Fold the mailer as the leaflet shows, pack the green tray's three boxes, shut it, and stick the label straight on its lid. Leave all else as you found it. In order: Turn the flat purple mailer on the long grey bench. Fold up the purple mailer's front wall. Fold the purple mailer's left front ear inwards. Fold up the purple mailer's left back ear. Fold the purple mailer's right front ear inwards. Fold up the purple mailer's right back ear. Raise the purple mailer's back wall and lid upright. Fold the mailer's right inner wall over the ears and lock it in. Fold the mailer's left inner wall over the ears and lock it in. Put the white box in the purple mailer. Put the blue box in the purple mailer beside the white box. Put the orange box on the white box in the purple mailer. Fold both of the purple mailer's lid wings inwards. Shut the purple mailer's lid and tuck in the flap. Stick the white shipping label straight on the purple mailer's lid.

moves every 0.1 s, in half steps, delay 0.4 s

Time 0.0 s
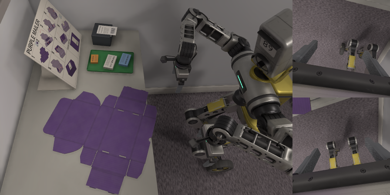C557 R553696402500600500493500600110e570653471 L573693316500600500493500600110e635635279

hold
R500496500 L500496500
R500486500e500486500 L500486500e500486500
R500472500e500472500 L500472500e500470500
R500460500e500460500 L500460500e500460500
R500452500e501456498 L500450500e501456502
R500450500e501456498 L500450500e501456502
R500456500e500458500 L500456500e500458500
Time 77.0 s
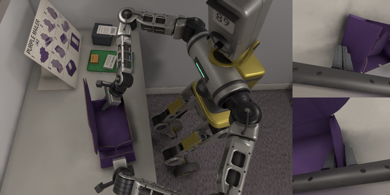C557 R463720376449585486474500597017e490646450 L489713305485586549478448583000e567658260

L480508557488494505500
L480512548479494502500
L480514532471496500500
L482514518466496501500
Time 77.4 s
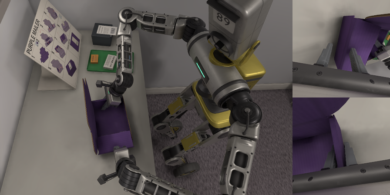C557 R463720376449585486474500597017e490646450 L487706315473577557481437575042e569658260

L484514504464494502500
L486514498462494503500
L485516496462494503500e461480520
L485516496463494504500
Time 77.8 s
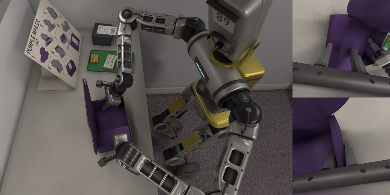C557 R463720376449585486474500597017e490646450 L483707326468583546479446582042e562658262

L485518496463496504497
L485522496463496506497
L484528497464496508500
L485534496470498510500
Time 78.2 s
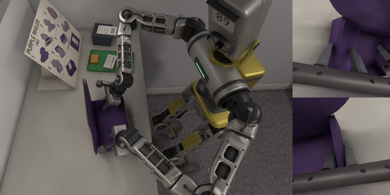C557 R463720376449585486474500597017e490646450 L481708327464591523477468592042e554654266

L485538496480500513500
L489540495490500514495
L494528492
L496514491499500502495
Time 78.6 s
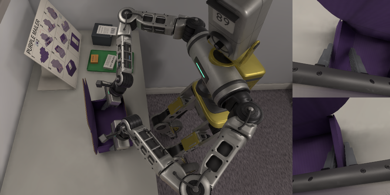C557 R463720376449585486474500597017e490646450 L478712326460591497475492597040e545653272

L498506485
L501506484500500500495
L501506482
L501506482498498499495
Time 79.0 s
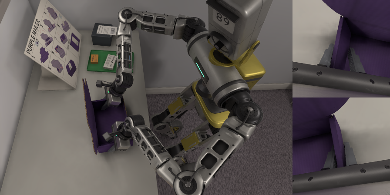C557 R463720376449585486474500597017e490646450 L477719325452587488475500597035e544657274

L501506484
L498506487498500499495
hold
L496504491500498500495
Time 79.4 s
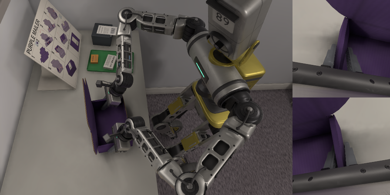C557 R463720376449585486474500597017e490646450 L477719324452587489475499597025e545657273

hold
L498504493500500500497
hold
L497504495498500499497
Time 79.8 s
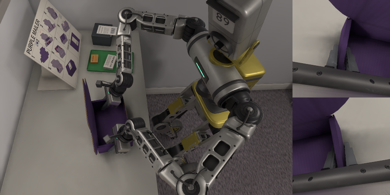C557 R463720376449585486474500597017e490646450 L477719322452587488475500597016e546657273

hold
hold
L495500490496500505509
L492498483491498510500e504494495
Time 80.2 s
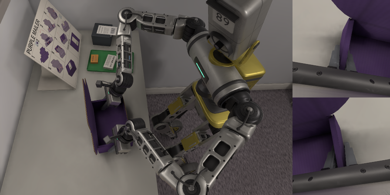C557 R463720376449585486474500597017e490646450 L478719322452587488475500597009e546657272

L493500481489496509500
L496506484489496503500
L499512483490496499500
L499518481490496497500
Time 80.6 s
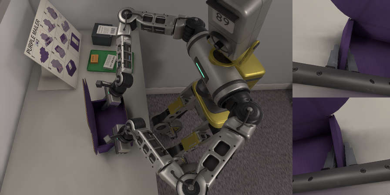C557 R463720376449585486474500597017e490646450 L477719321451586486474501597017e546657272

L499524481488494497500
L500530479488494497500
L500536477488494497500
L501540475
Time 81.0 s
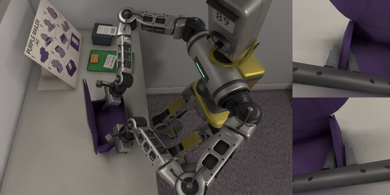C557 R463720376449585486474500597017e490646450 L477718320448584481473506596018e545656273

L501542475490494497500
L501546473
L501548473490492497500
L501548473
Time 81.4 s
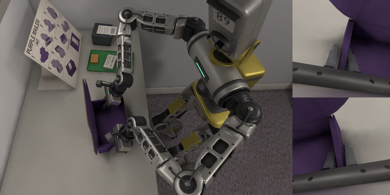C557 R463720376449585486474500597017e490646450 L477719320449583478473509596018e544657274

hold
hold
R495522503 L498532485498496501500
R495512503501500504497 L495518494507500504500
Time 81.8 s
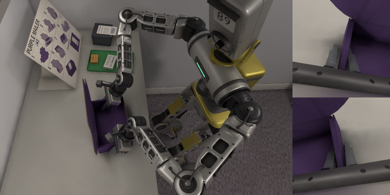C557 R463720376449585486474500597017e490646450 L477720320449583478473509596018e544657274

R495504503 L496506501509502505497
R496500501499500504497 L494498505508502507496
R501500498 L501498502
R509500498499500504497 L510500501503502503497e509494492
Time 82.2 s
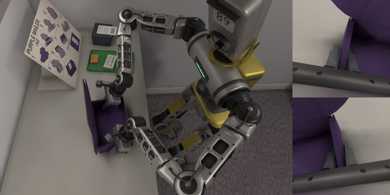C557 R463720376449585486474500597016e490646450 L477720321450584481473506596017e544657274

R522502496499498502500 L523502498502500501500
R529502494 L532502497499498502497
R533502495499498502500 L537502496499498502500
R531504494499498502500 L534502497500498500500
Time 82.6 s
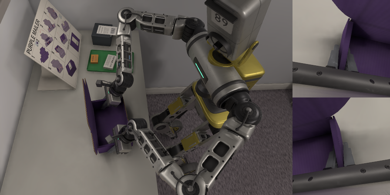C557 R463719376448584487475500597009e490646451 L477719322448584486474500597010e547658272

R524504495499498502496e498500491 L528504498500498500500
R518504497499498502515 L520502497500498500515
hold
hold
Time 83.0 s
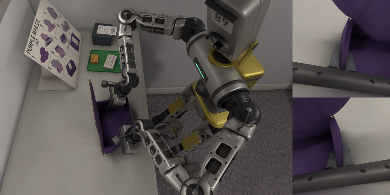C557 R469719375448584486473500596009e490647450 L484719321448584486473500596009e550657270

hold
hold
R500502500 L500500500
R502496501501500498500 L500496500
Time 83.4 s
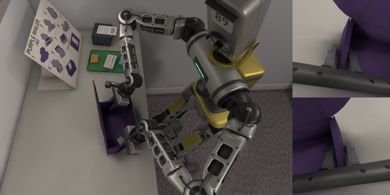C557 R472719375448584485473500596024e490646449 L488719321448584485472500596024e552657268

R508478502503500490500 L504478501
R513458504505500483500 L508458502
R521438506507500475500 L512438503499502502500
R526430512509496469500 L513426499499506502504e510458486
R522434525511488470500 L511430491501516504500
R515446542512482472500 L505444483502526507504
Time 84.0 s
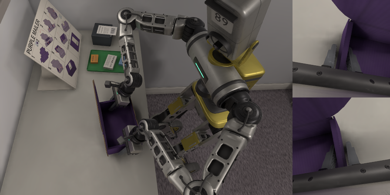C557 R472717375450586486473500596024e490645450 L488717321448584485472500596024e552656268

R507468556510474480500e520476552 L500460477502532509500
R498488564508468488503 L498472477502534509504
R492500571509464492500 L498478477502534509500
R489504574508464494506 L495480476502534509505
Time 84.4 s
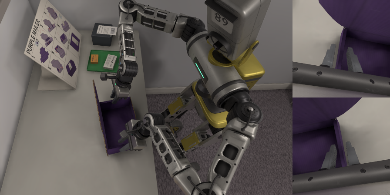C557 R477704378469595490469499595024e491636454 L490703320445583488478499597028e555649264

R487508580508464494500 L495482476502534509500
R484510583508464494508 L496484476502534509504
R481512586508464494500 L497484474501532511500
R481514588508464494509e542508556 L495482474501532511504
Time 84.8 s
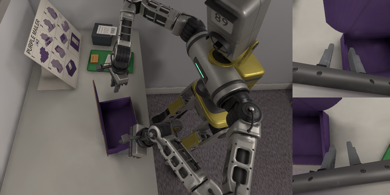C557 R477699392481598492448498586027e496633467 L491695316439579503502497600036e569646258

R481514588506464493500e541506547 L496482476500534508500
R481514588506464495508e542508543 L496482476500534508503
R481514588507464496500e538510536 L496484476502532509500
R481512588508464494508e532508528 L498484479502528509500
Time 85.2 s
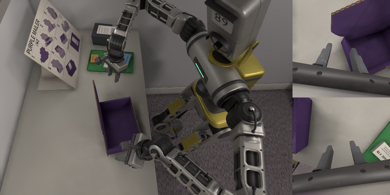C557 R474701409488599493428496569041e504636481 L490692310437575520527497596045e581644255

R480512590508464494500 L499492489500518506500
R481512588508464494506 L499500498
R482512578506468495500 L500500500
R486510565505474497500 L500500500
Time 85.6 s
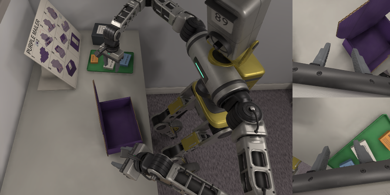C557 R470704428494600494412497548058e513638490 L489688305439571535549499587052e587643254

R491506537504484499500
R496502513
hold
hold
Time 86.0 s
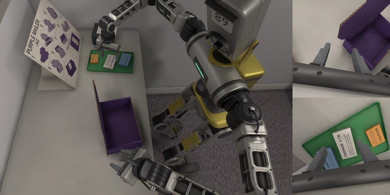C557 R466706447499600498403500524072e519639495 L489686303440569540556500583052e588643254

hold
hold
R502498501 L502500501
L502498501
hold
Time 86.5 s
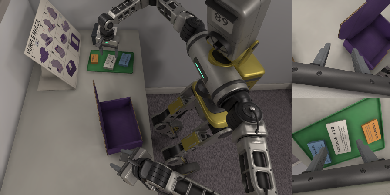C557 R465707452500600500401500517072e520640496 L489687303440569540556500583052e588643254

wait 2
R502520499501500498497
R503540497499500498496
R501550496
R501548498500500500497
